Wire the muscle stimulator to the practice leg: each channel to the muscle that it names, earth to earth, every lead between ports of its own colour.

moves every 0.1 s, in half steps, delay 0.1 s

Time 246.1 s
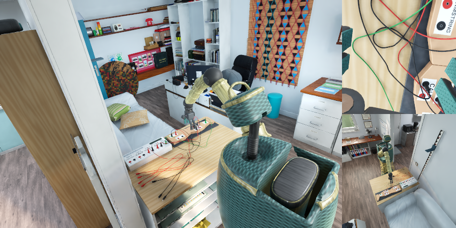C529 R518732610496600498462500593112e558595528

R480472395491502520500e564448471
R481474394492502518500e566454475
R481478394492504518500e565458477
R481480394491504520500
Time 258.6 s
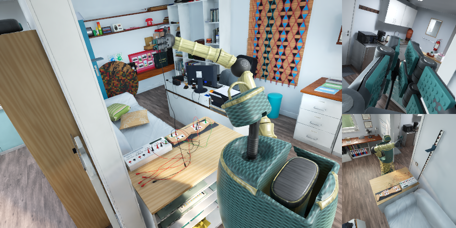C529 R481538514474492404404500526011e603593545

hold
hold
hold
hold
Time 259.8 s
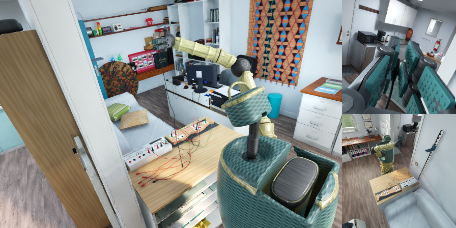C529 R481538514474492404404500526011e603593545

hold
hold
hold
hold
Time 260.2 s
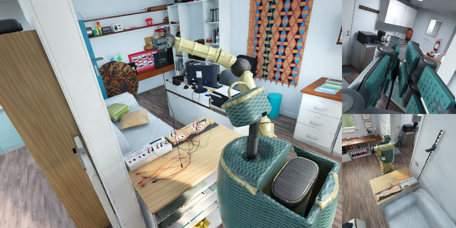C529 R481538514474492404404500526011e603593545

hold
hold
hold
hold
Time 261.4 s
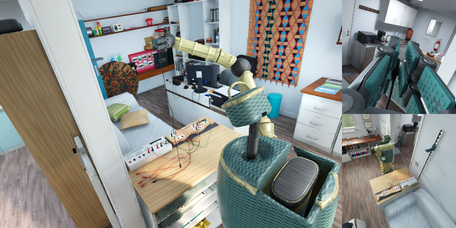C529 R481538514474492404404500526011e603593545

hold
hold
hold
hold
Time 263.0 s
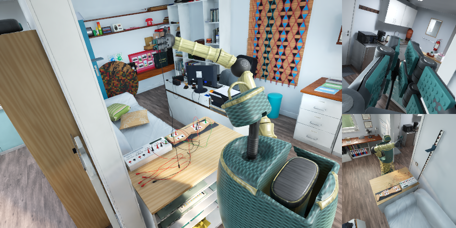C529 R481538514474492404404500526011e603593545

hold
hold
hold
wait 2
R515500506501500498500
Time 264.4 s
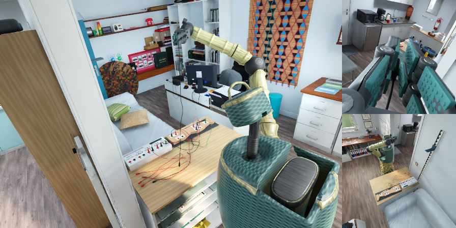C529 R511537530466511407406499534011e624593545

R586518543518506492500
R577538542518506492500
R567556539518506492500
R557570538518506492500
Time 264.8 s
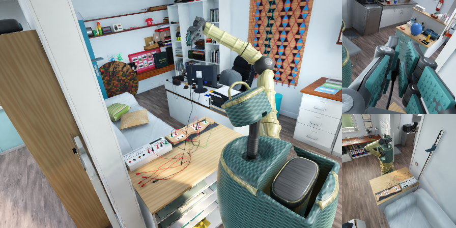C529 R529543539462525411408500539011e638594544

R552574538518506492500e557530509
R547578539518506492500e550542521
R543578542518506492500e546548525
R542580544518506492500e544542520
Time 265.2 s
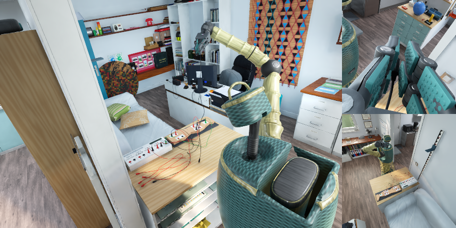C529 R540560548460538417410500543011e651601546

R539580545519508490500e543534510
R537578545519508490500
R533578548519506490500
R529578550516506491500
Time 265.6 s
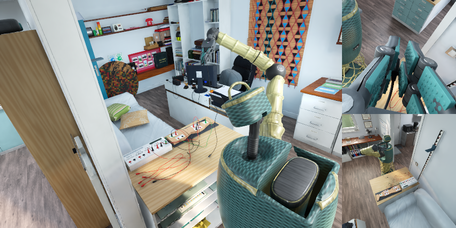C529 R549577558458551425412500548011e660610549

R526580553516508491500
R524578556517508489500e523526508
R520578555517506489500e518526510
R514580558517506489500e513522509
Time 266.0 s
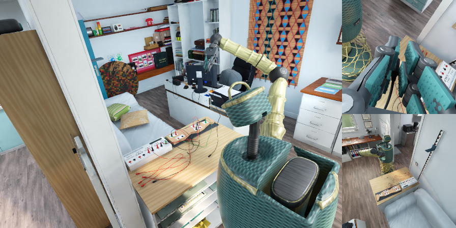C529 R555595570459563434415500553011e667616551

R511580559517508489500e511520509
R509580558516508488500e508518507
R507580558516508488500e502516508
R500580562517506489500e499514511
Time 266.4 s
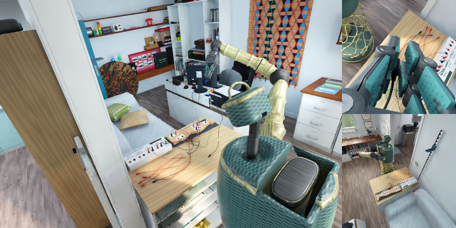C529 R558613583461573443418501557011e669621553

R496580562517506489500e494510511
R492582560516508488500e491508511
R488580559516508488500e487508511
R483580559516508488500e482504513
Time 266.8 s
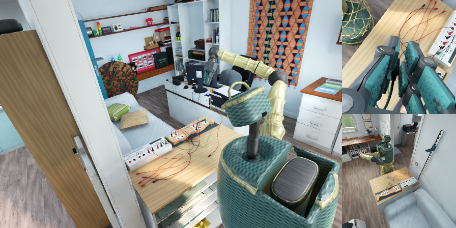C529 R557630597465582454421501561011e668623555

R479580559516508488500e479504513
R475582557516508488500
R470582554516508488500
R467582552516508488500
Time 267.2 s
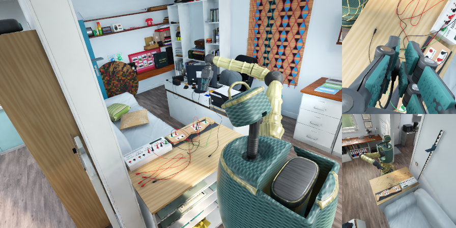C529 R553649610471589465424501565011e664624558

R463582550516508488500
R460584549516508488500
R458584548514508487500
R454584543515508485500
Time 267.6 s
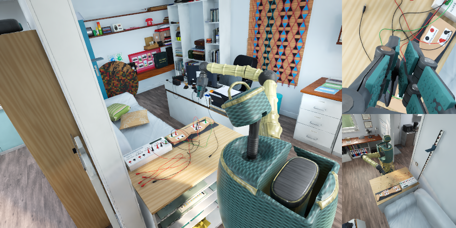C529 R546667621478595476428501569011e655623561

R448584540515508485500
R445586534514508487500e435502519
R442586530514508487500e432508520
R443588525514508487500e427506517
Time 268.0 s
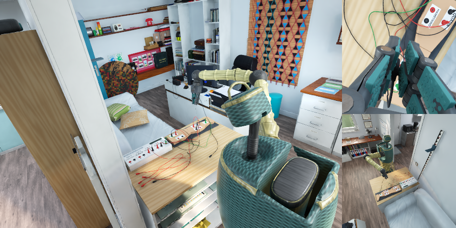C529 R535686629488598486432502573011e640622565

R441588520514508487500e422504514
R439588515514506487500e420506513
R438588509514506487500e414508512
R437592502514508487500e413510509
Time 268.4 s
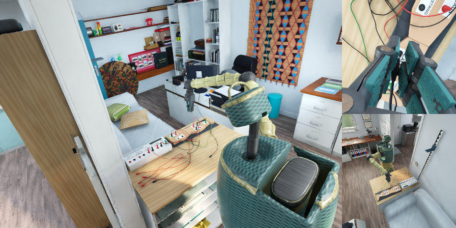C529 R523705634498600496436502576011e623624569

R437592497512508486500e408514506
R440592492512508486500e409518504
R442594489512508486500e408522502
R445594483512508486500e407524499
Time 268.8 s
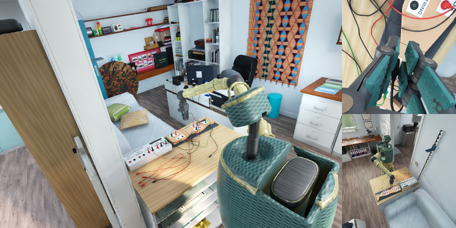C529 R511726634509599504440502580011e604627570

R449592481512508486500e406528496
R454586479510508485500e410530494
R462574481510506485500e418528491
R475552486509504489500e440520492
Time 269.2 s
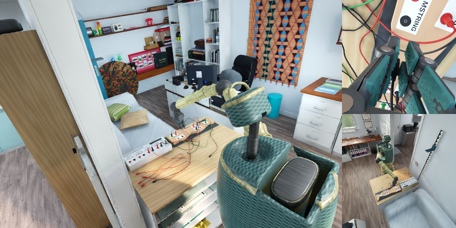C529 R500745631521597511445502584011e583633570

R485532490506504494500e464514494
R494512494
hold
hold
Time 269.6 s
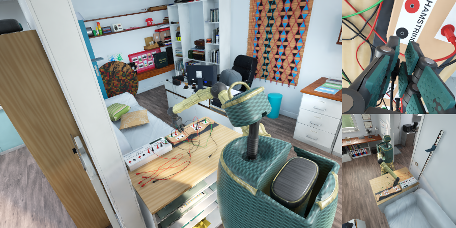C529 R498751629525596514447501585011e574637568

hold
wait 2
R500496500
hold
hold
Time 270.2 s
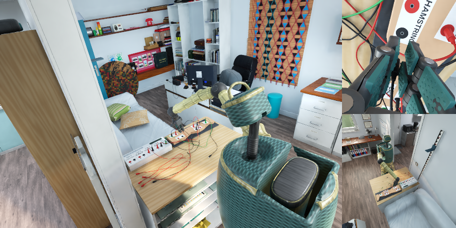C529 R498751629525596514447501585011e574636568

hold
R487514491501500498500
R476528485502500496500
R480538487
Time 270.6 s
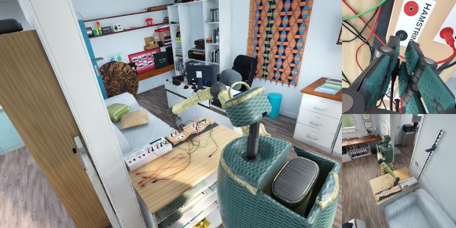C529 R496753628525596514447501585011e573637568

R489538494
R500528500
R503516499
R499506497e504508505
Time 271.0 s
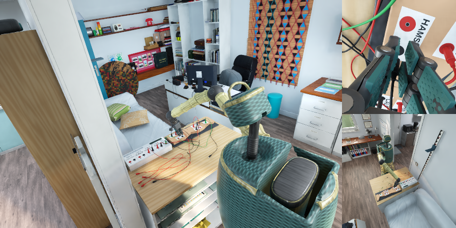C529 R494760627526595515447501585011e568641568

hold
hold
hold
R500500500
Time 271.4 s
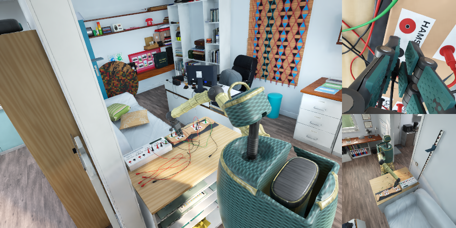C529 R494760627526595515447501585011e569642568

R498502499
R500506500
R502508501
R502510501499500502500
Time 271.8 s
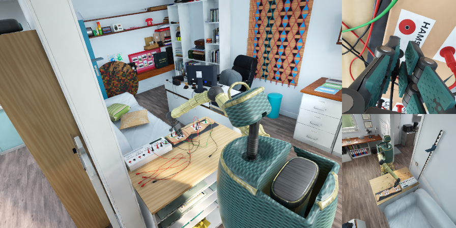C529 R494761627526595515447501585011e568642568

R501510498498500504500
hold
hold
R500522500498500504500
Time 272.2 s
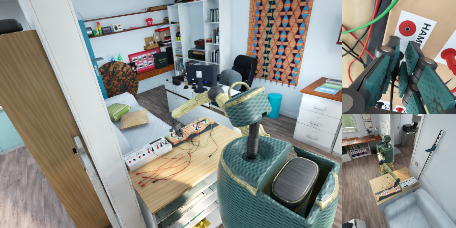C529 R494762627525596514447501585011e569643569

R500538500495500504500
R500538500
R502536501
R502530501
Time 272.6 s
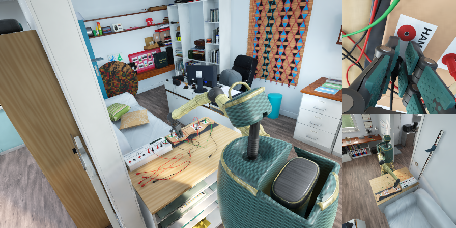C529 R494765627524596514447501585011e568645569

R502528501
R502514501
R502500501e521500507
R502496501
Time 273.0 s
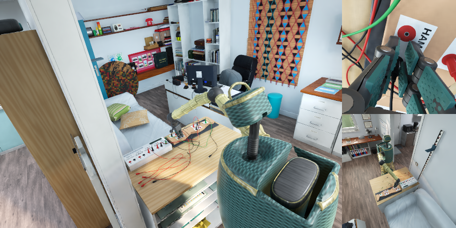C529 R494765627524596514447501585011e568645569

R502494501
hold
R500494500
hold
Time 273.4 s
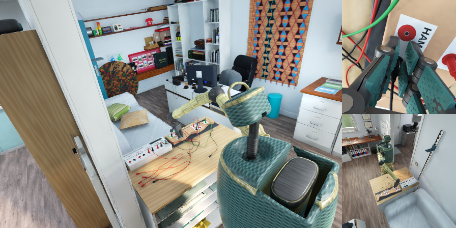C529 R494765627523597512447502585011e570645570

hold
R500494500503500499513
hold
hold
hold
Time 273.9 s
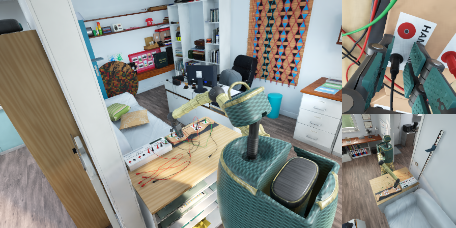C529 R494764627523596513447501585024e570644570

hold
hold
hold
R496480495
R491460491498500504500
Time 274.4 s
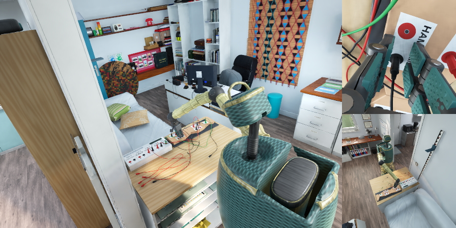C529 R494764627523596513447501585024e570644570

R480432478494504511500
R469414465489506517520e536462497
R459412454487508520500e542464498
R453424444486510525500e539468499
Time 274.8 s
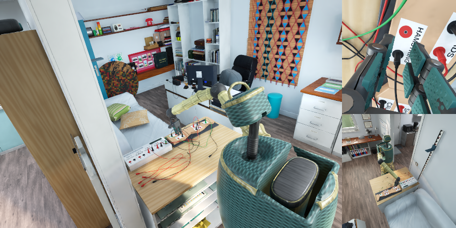C529 R490751623517598509449501586029e574637569

R447434434486512525500e535472499
R445444426486512525500e530478499
R442454422487510527500e526482498
R441464420487510527500e525488500
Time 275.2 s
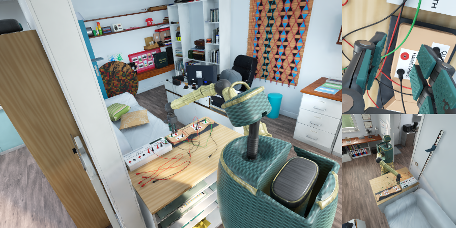C529 R479737609499600499456501590044e582631568

R441470420487512527500e522490501
R441476420487512527500e517494502
R439484416487510527500e512498502
R440490414489510528500e509498500
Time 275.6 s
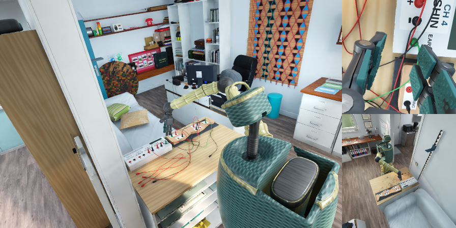C529 R467730592479597491463500593044e586628568

R442496415491510529500e504500500
R442498415491510529500
R442502415491510529500
R441508413491512529500
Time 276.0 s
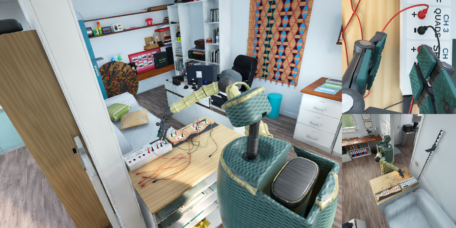C529 R454729574459590487470500595044e586627567

R441514413491512529500e460472473
R444518415493510530500e443462459
R445524417493510528500e435468457
R447530418493512528500e432486465
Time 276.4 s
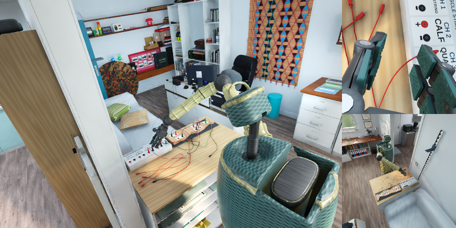C529 R441731556440579486478500598044e577621561

R448538421495512529500
R448546424497512530500
R450550425497512530500
R454558427496510528500
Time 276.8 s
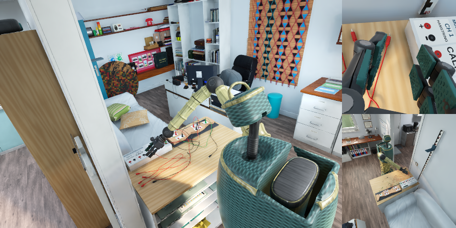C529 R430738539424564489486500599044e563621555

R460570432498510529500
R464580441497512530500
R476582457497512530500e445612517
R488578473500510530500
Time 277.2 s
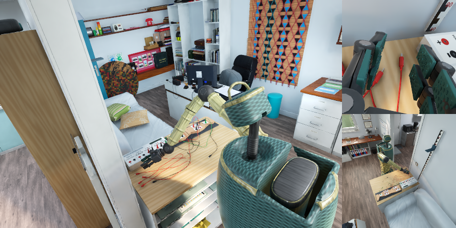C529 R421752524412547495494500600044e548636555

R497560485501508523500
R501538494499506513500
R501518498501504507500
hold
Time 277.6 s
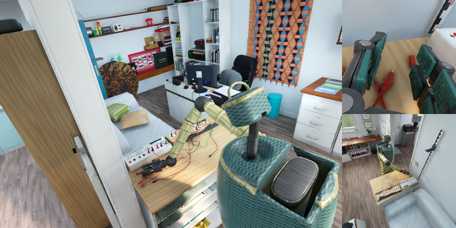C529 R419765520405532500500500600044e542655559

hold
R500500500
hold
hold
R497510496500514500480
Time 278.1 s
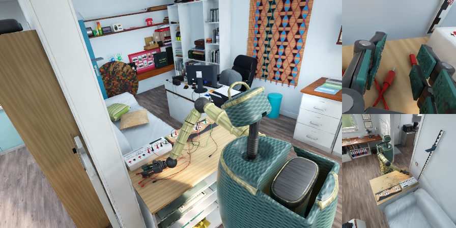C529 R419766520405531501501500600044e542657559

R497518494499530502500
R496522491500530500500e450508463
R498520495500524500500e461508472
R501522498502514501500
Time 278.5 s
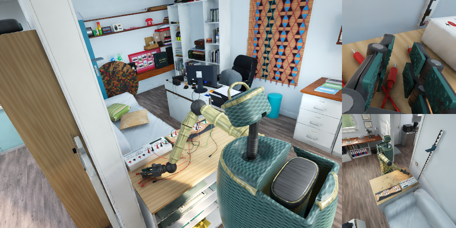C529 R418769519406530517518500598024e535658554

R501526498
R498524499
R498518499
hold
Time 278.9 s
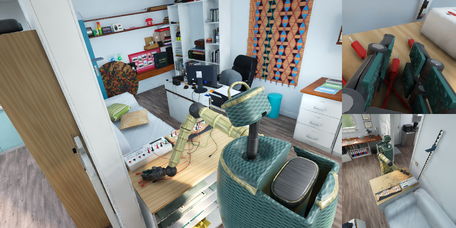C529 R418774519407530521522499598024e531662552

R501506498498500499476
hold
hold
hold
